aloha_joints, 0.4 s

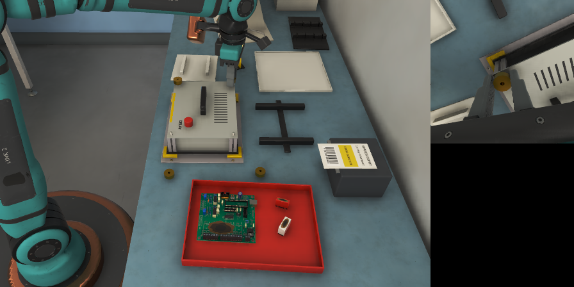R joints -40 3 105 0 72 -134, 531 390 74, 0 0 -100, -11 -99 0, 23. Camera 582 -466 671, -8 70 -70, 99 11 0
[-0.692, 0.046, 1.840, 0.001, 1.255, -2.337, 0.21]

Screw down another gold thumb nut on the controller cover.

[-0.692, 0.047, 1.842, 0.004, 1.252, -1.313, 0.00]
